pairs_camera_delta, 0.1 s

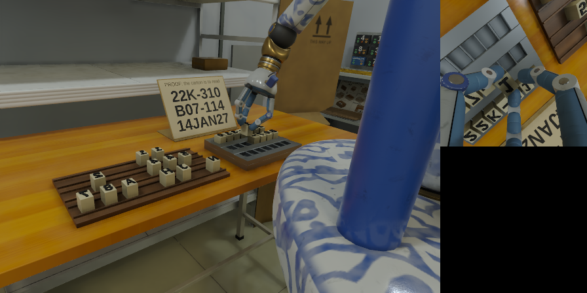R 69 -66 783, -38 92 11, -86 -39 32, 24, tips 0 -22 146, 13 7 143, -20 12 146. Base. Camera 315, 5 -93 -37

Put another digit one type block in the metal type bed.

position x=+3 y=+3 z=+2 rotation rx=+0.0 ry=+0.1 rz=-0.2 grip=-15 thumb thumb_x=+0 thumb_y=+5 thumb_z=-2 index index_x=+1 index_y=+1 index_z=+0 middle middle_x=+5 middle_y=-7 middle_z=-3 | base forward=+0 left=+0 turn_left=+0.0
